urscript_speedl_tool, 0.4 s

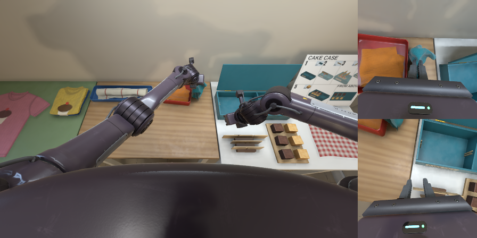R 250 595 312, 0 93 37, 97 -9 24, 30. L 101 641 578, 24 85 47, 97 -19 -16, 3. Base. Head 0 62. Camera 756, 0 88 47, 100 0 0

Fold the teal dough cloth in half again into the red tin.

speedl(in_tool([0.000, -0.001, 0.000, 0.00, 0.00, 0.00]), a=5) # right
rq_move(186) # right
speedl(in_tool([-0.034, -0.152, 0.035, -0.14, -0.01, -0.04]), a=5) # left
rq_move(252) # left
set_base([0.000, 0.000, 0.000])
set_head([0.00, 0.00])
